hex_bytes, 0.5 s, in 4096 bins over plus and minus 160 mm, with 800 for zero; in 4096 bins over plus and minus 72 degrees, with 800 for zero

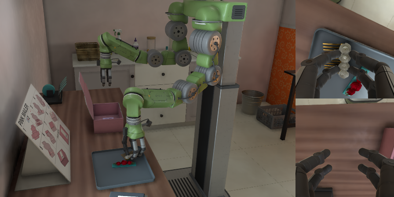R -244 524 1623, -3 100 0, 25 0 -97, 55, tips 18 -36 146, 18 35 147, -18 36 146, -18 -35 147. L -48 653 1035, 0 100 0, 58 0 -81, 15, tips 18 15 146, 18 -15 146, -18 -17 146, -18 15 146. Base. Camera 1475, 1 36 93, 100 -2 0

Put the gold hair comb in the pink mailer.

8008008008008008008FB8008008008008008008008008008008008007BA6C63438017FB866FFF80080080080080080080080F7FE8007F27FE800800800
